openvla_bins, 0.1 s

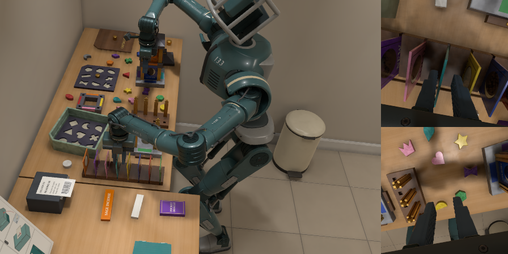R -195 -254 1779, -12 73 67, 3 -67 74, 26. L -266 123 1531, -12 74 67, 99 10 6, 21. Base. Camera 1223, 12 -73 -67

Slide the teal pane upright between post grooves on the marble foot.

128 128 128 128 128 128 60 128 128 128 128 128 128 0 128 128 128
